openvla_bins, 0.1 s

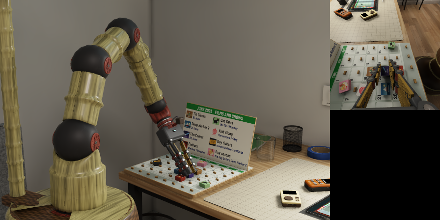R 89 219 2041, 46 86 -23, -70 18 -69, 25. Base. Camera 785, -1 -97 -26

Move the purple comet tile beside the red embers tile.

128 128 128 128 128 128 77 128 128 128
